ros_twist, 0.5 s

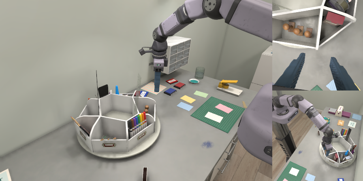R 605 -138 217, 2 0 -100, 63 -77 2, 60. Camera 110 521 666, 61 -62 -50, -72 -70 -1

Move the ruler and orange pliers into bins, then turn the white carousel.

twist: {linear: {x: -0.117, y: -0.046, z: 0.106}, angular: {x: 0.01, y: 0.00, z: 0.00}}
gripper: {position: 0.090}
